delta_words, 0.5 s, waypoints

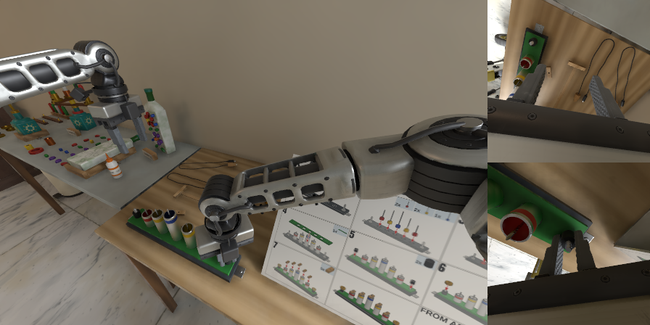R -39 422 201, 0 100 0, 94 0 34, 18. L -317 236 433, 0 100 0, 25 0 97, 64. Base. Camera 1245, 0 58 82, 100 0 0

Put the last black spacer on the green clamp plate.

R down 1 open 13 L right 1 tipaway 0 B500500500
